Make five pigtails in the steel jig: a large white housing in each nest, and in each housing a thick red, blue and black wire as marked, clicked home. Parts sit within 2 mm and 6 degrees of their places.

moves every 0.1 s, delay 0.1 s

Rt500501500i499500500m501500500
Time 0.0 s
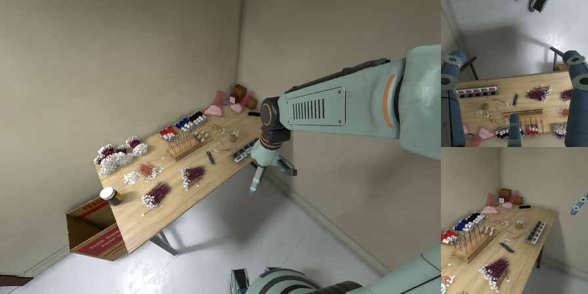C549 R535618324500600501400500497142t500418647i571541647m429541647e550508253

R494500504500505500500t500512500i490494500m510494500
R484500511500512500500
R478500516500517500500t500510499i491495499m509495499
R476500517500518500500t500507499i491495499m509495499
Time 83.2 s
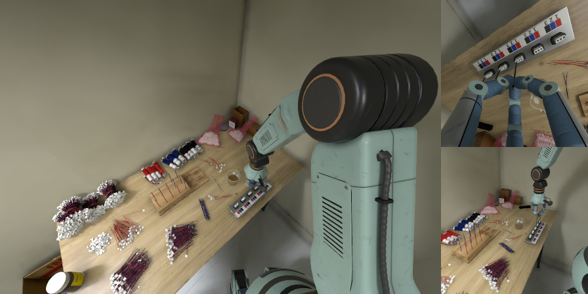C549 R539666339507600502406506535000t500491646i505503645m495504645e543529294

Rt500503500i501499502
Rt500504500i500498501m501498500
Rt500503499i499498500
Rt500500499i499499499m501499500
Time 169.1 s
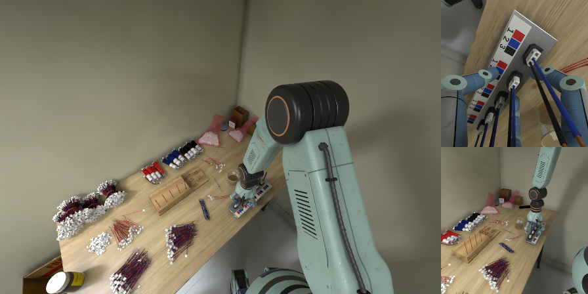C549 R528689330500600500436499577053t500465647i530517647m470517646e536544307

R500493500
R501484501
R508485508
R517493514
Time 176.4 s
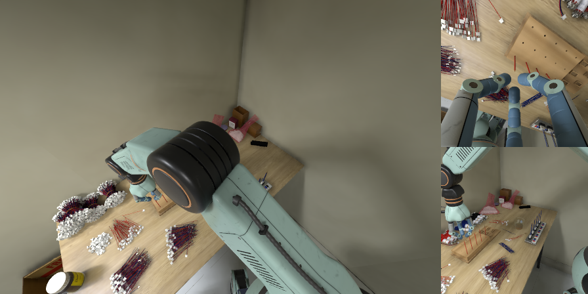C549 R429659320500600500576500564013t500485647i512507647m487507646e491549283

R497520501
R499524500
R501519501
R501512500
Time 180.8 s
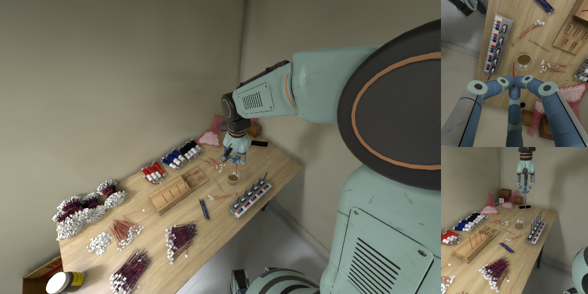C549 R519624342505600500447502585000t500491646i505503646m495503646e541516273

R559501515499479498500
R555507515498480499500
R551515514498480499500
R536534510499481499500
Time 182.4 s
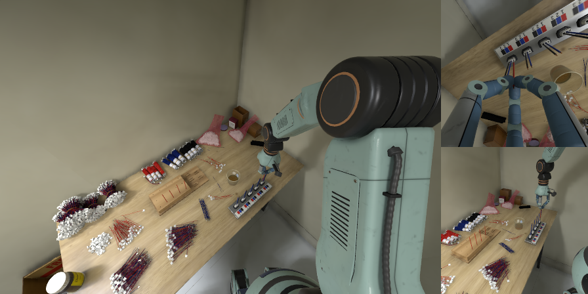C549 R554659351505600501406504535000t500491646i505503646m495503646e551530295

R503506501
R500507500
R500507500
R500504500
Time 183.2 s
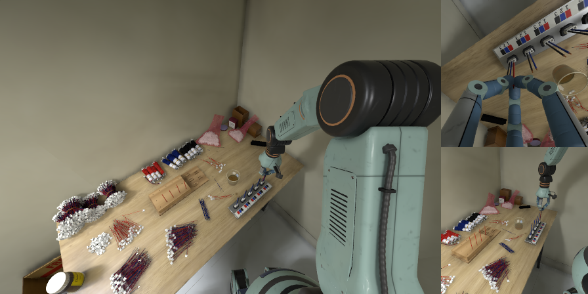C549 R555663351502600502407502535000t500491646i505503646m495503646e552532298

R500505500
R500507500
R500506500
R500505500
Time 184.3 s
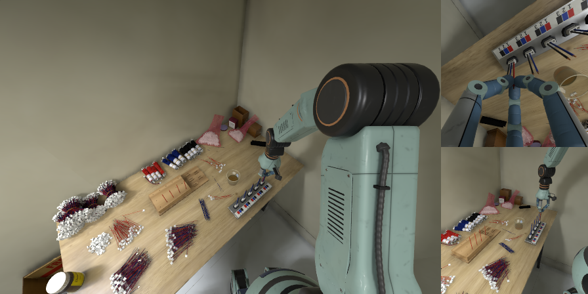C549 R555666351502600502407502535000t500491647i507504646m494504646e552533299

R500499500t500495500i504502500m496502500
R500494500t500497500i504502500m496502500
R498482499500502501500i503502501
R492471498500505501500m497501501
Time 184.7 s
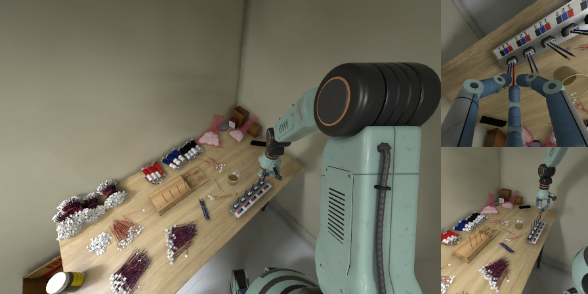C549 R555665351502600502407502535009t500486646i511506646m490506646e552533298

R473473494500512500500t500499500m499501501
R455482490500520500500
R445490489500525500500m500501500
R443496488500527501500
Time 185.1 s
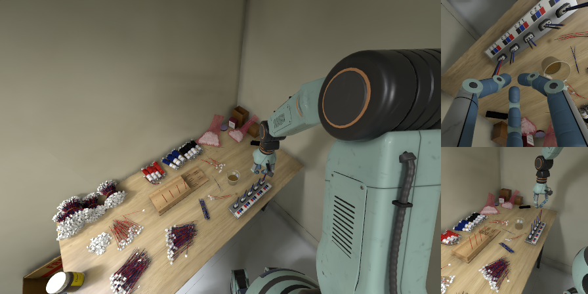C549 R543654349502600502415501552012t500485646i512507646m488507647e548526291

R442500487500528501500
R442500487500530501500
R443500488500531501500
R442501488500532502500
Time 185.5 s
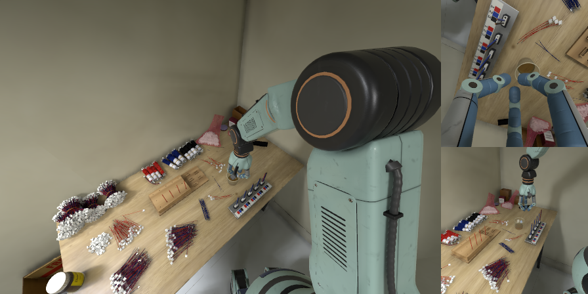C549 R518653343502600502444500583013t500485646i512507647m488507646e537526289

R442501488500533502500
R443501488500533501500
R442501488500533501500
R442501488500532501500
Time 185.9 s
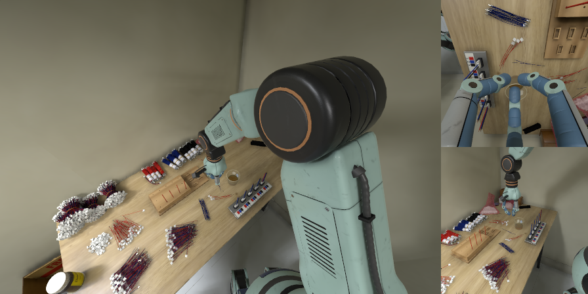C549 R492653338502600501490499600013t500485646i512507647m488508646e525529288

R442501487501532501500
R442502487501531501500
R442503488500530502500
R443503488500528502500
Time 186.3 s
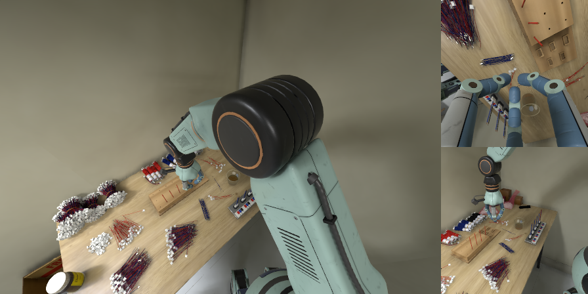C549 R467654332502600501537498593013t500485646i512507647m488508646e512534286

R446504488500525501500
R451506489500522501500
R462509492500517501500
R474510495500511501500
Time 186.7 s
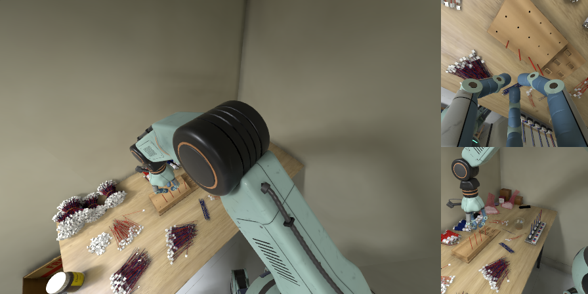C549 R443656327501600500570499572013t500485646i512507647m488508646e499543285

R487507497500505501500
hold
R500500500
hold
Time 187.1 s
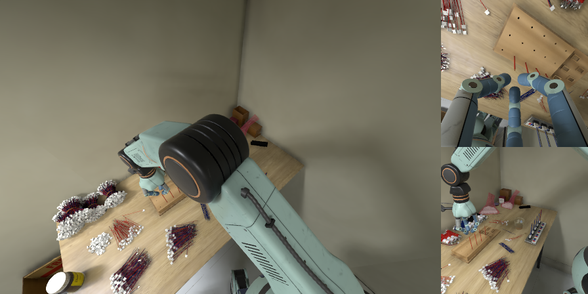C549 R436659326500600500577500564013t500485646i512507647m488508646e495547285

R499501501
R497506501501500497500
R495513502502500494500
R496520501502500496500
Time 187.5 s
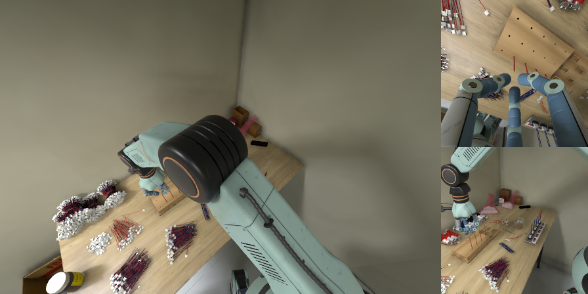C549 R435660326503600501577497564013t500485646i512507647m488508646e492551286

R499523501
R501518501
R501512500
R500506500
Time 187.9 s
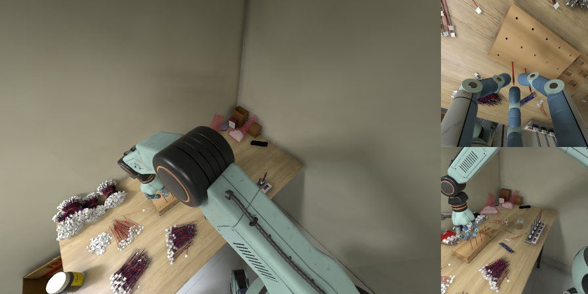C549 R435668327506600502577494564013t500485646i512507647m488508646e490555287

R500502500
hold
hold
Rt500507500i493496499m507496499
hold
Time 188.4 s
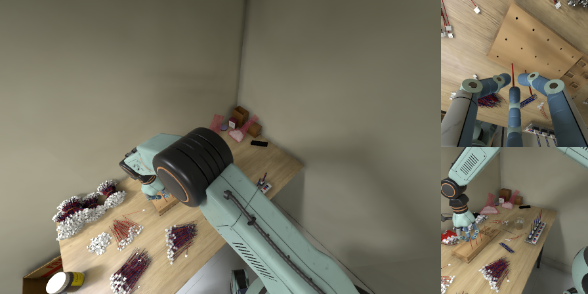C549 R435670327505600502577494564013t500485646i512507647m488508646e489556287

Rm506496499
hold
Rt500502500i497498499m503498499
Ri495497498m505497498
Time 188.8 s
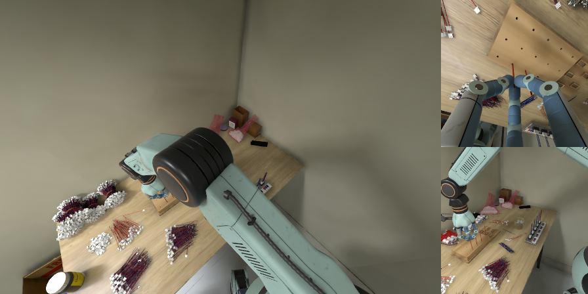C549 R435670327505600502577494564001t500491647i507504646m493504646e490556287

Rt500503499i494497497m506496497
Rt500504498i494497496m507495496
Rt500505497i493497495m507495495
Rt500506496m508495495
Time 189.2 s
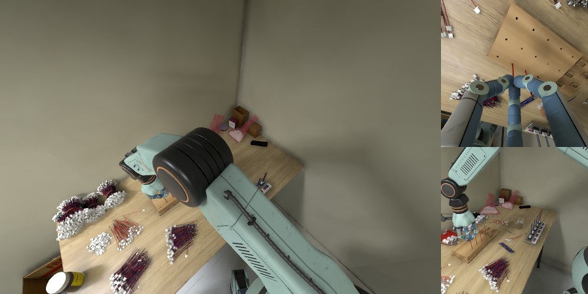C549 R435670327505600502577494564000t500491647i506503646m494503646e490556287

hold
hold
R500488500
R500474500
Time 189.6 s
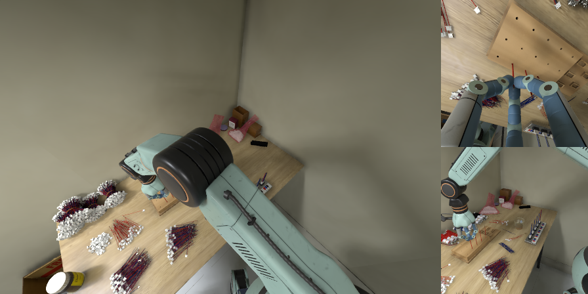C549 R435670327505600502577494564000t500491646i506504645m495503646e489556287

R499458500500497500500
R499448501499493499500
R501441502499487499500
R506441502498482499500
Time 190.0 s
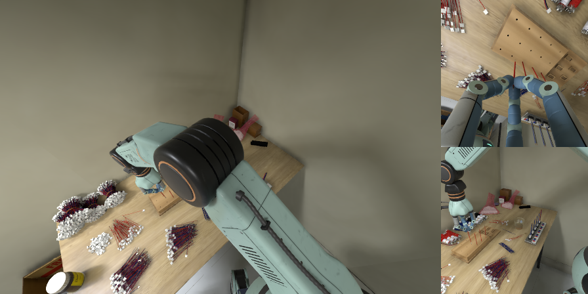C549 R434653327505600502573495568000t500491646i505504645m495503646e494547284

R518448503498479499500
R532459505498478499500
R547476508498477499500
R556492509497476499500
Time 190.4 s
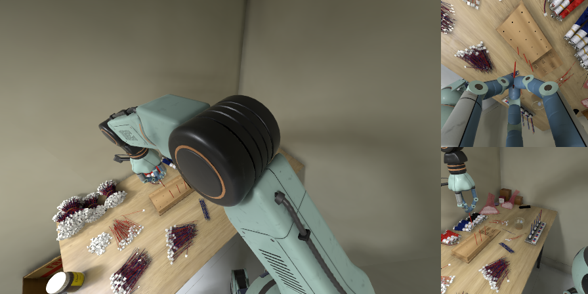C549 R442630328505600502549495587000t500491646i505504645m495503646e504535280

R560500508497476499500
R561500509498475499500
R561500509498474499500
R562500509497473499500
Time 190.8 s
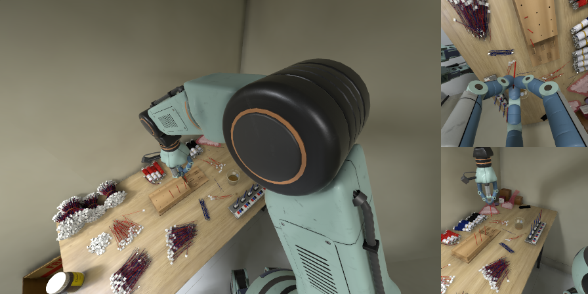C549 R468628332505600501514498599000t500491646i505504645m495503646e519525278

R562500509497473499500
R561500509498473499500
R561500509498473499500
R561500509498473499500
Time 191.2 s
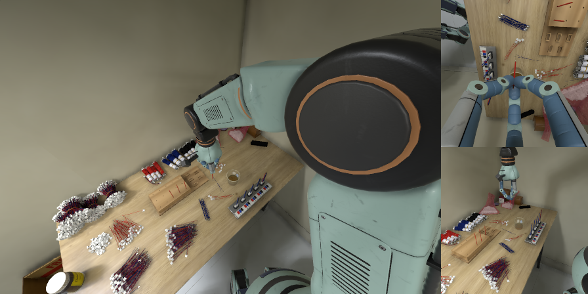C549 R495628335506600500474501596000t500491646i505504645m495503646e532519275

R561500509498473499500
R561500509498474500500
R561500509498475500500
R558505508498477499500
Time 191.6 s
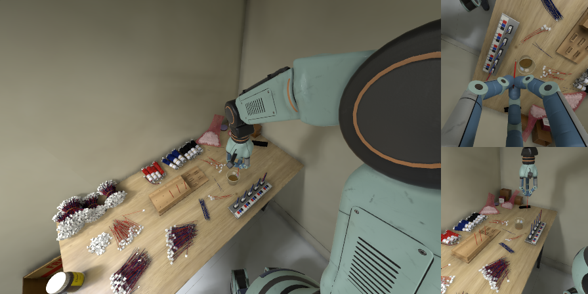C549 R522628339505600500438503578000t500491646i505504645m495503646e543516273

R544524507498478499500
R529544506498478499500
R515554504499480499500
R507553502499483499500
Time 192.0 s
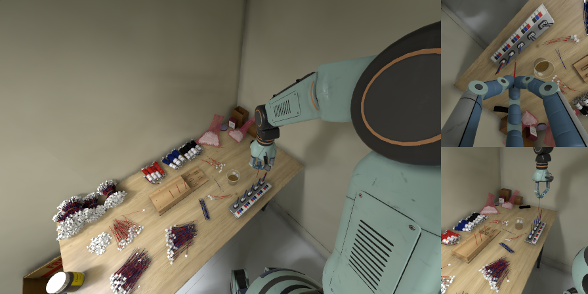C549 R542638342506600498415506552000t500491646i505504645m495503646e547518279

R502544500500489499500
R500533500500494500500
R500517500
R500505500
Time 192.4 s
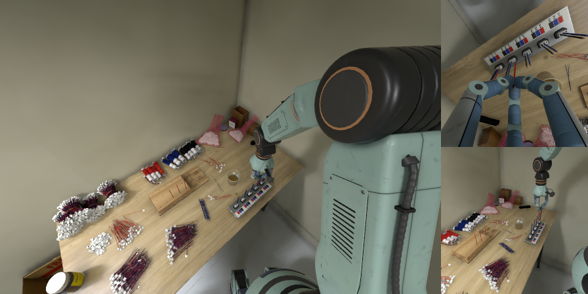C549 R544658342507600498407507536000t500491646i505504645m495503646e546526291

hold
hold
R502503503504499499500
R504505504506499499500
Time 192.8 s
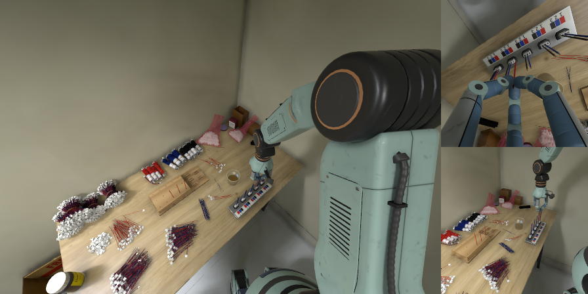C549 R544659342507600498407507535000t500491646i505504645m495503646e546527292

R503505502504499499500
R502505501502500500500
R500507501
R500507500
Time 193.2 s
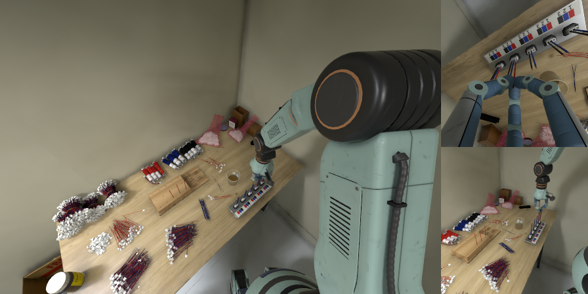C549 R545661344507600505406505535000t500491646i505504645m495503646e546527292

R500504500
R500501500
hold
hold
R500503500
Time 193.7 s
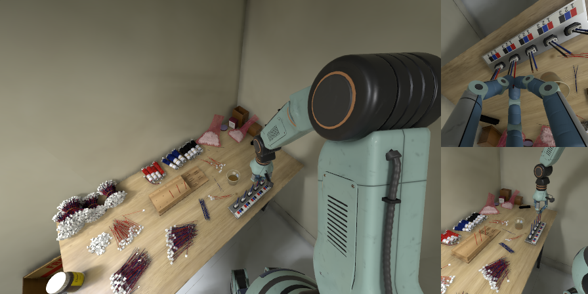C549 R545663344507600505406505535000t500491646i505504645m495503646e546528294

R500506500
R501507500
R501506500
R500505500
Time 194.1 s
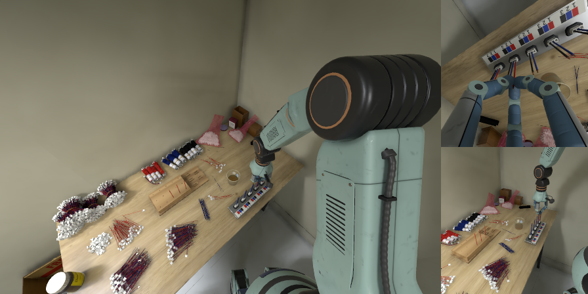C549 R545665344507600505406505535000t500491646i505504645m495503645e546529295

hold
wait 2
Rt500501500i500499500m500500499
Rt500499500i501500500m499500500
Rt500498500i503501500m497501500
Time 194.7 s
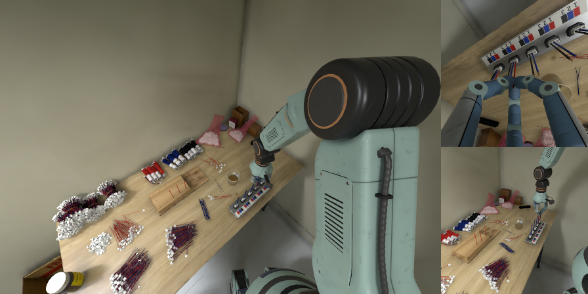C549 R545666344507600505406505535000t500491647i506504645m494504646e546530295

Rt500496500i504502500m496502500
R500499500t500496500i504502500m496502500
R499494500m496502500
R494482499500503500500i503501501m497502501
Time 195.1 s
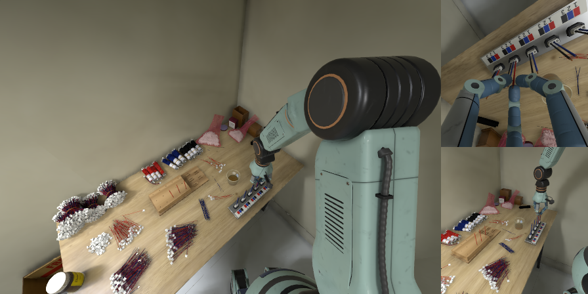C549 R545665344507600505406505535008t500487647i510505645m490505645e546530295

R486473497500508500500i502501501
R466476495501518501500
R447485494501527502500i501501501
R438491493501533502500
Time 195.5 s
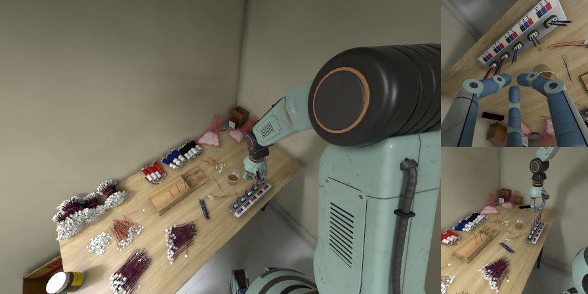C549 R534656342507600504415504553012t500486647i512506646m488507646e543525289

R437495493502536503500
R438498492502538503500
R440499492501538503500
R441500493501538503500
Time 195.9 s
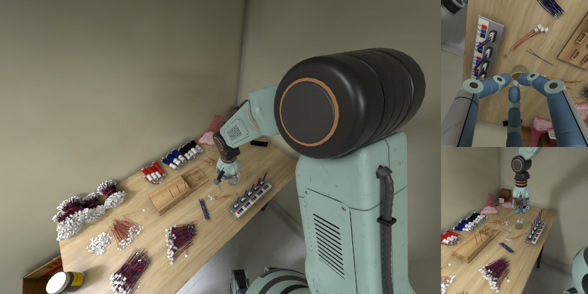C549 R507654339506600503455500589012t500486647i512507647m488507646e532526287

R441500493501539503500
R440501493501539503500
R439502493501539503500
R439503493500538503500
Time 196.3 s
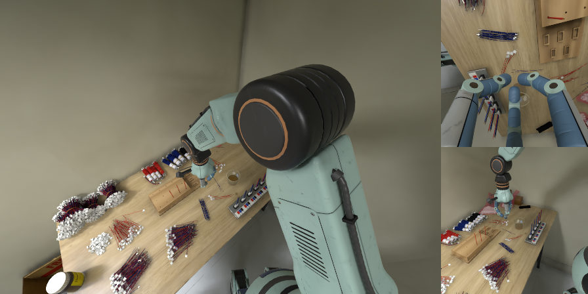C549 R481654336504600502513497599012t500486647i512507647m488507646e520530287

R438503492500537503500
R439505492500534502500
R444507493500530502500
R457510495500523502500
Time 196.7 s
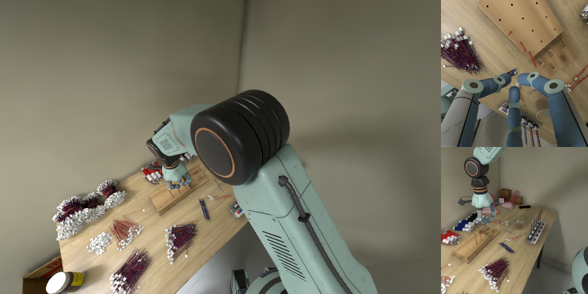C549 R454655332502600500562499579012t500486647i512507647m488507646e507538287

R470511497501516502500
R485507499501508501500
hold
R500500500500500501500
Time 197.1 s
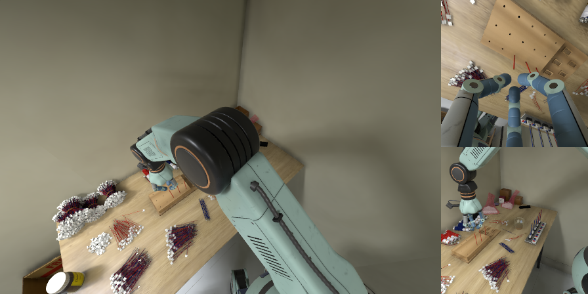C549 R443659331501600501576499565012t500486647i512507647m488507646e499546288

hold
R499501500500500500500
R496506500501500497500
R493513500503500494500
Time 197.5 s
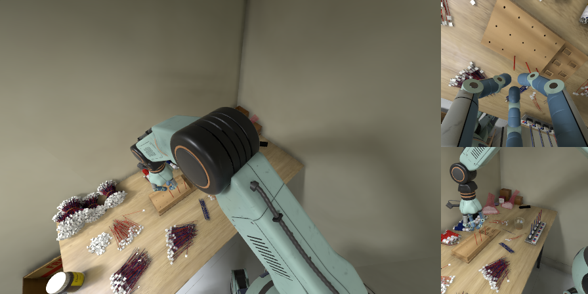C549 R442660331502600501576498565012t500486647i512507647m488507646e497547288

R495520500
R499523501
R502519501
R502512501
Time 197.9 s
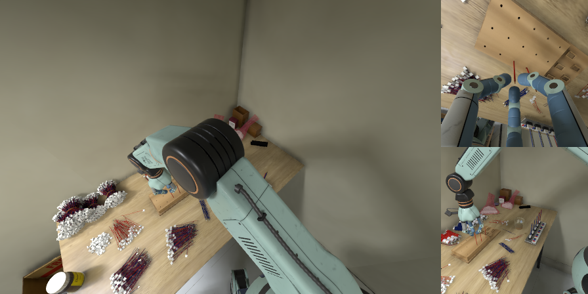C549 R441668331506600503576494564012t500486647i512507647m488507646e494552289

R500505500
hold
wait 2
Rt500506500i493496499m507496499
hold
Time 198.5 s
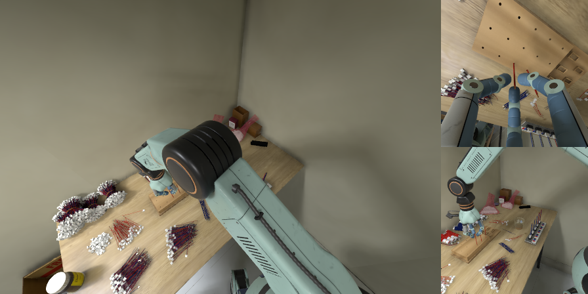C549 R441670332505600503576494564012t500486647i512507647m488507646e493554289

hold
hold
Rt500502499i496498498m503498499
Rt500503499i495498497m505498498
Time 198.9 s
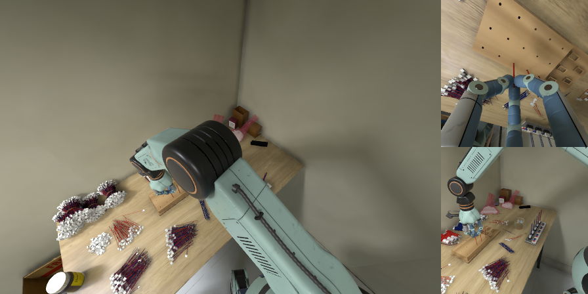C549 R441670332505600503576494564001t500491647i507504646m493504646e493554289

Rt500504498i494497496m506497497
Rt500505498i493496496m507497497
Rt500506498i493496496m507497496
Ri492496496
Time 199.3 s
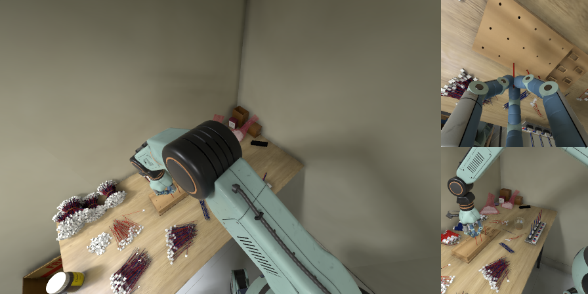C549 R441670332505600503576494564000t500491647i506504646m494504646e493554289

hold
hold
R500489500
R500475500
R500461499500497500500
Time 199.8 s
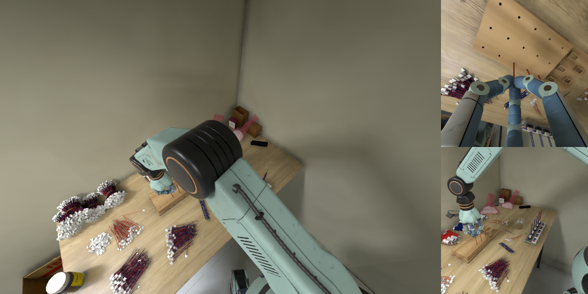C549 R442668331505600503576494564000t500492647i505504646m494504646e494553289

R500451499499493499500
R503444499498486499500
R508442500498480499500
R518445500498477499500
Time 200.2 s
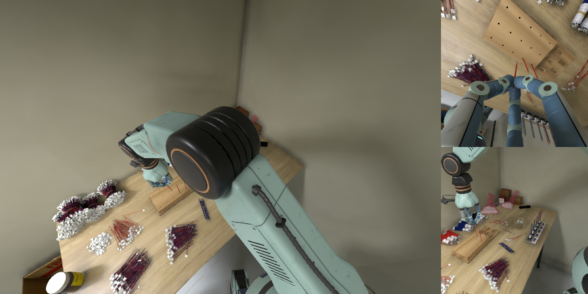C549 R442647331505600503568494573000t500492647i505504646m495504646e499542284

R529451501498476499500
R543465502497474499500
R553480503497473498500
R557492503497473498500
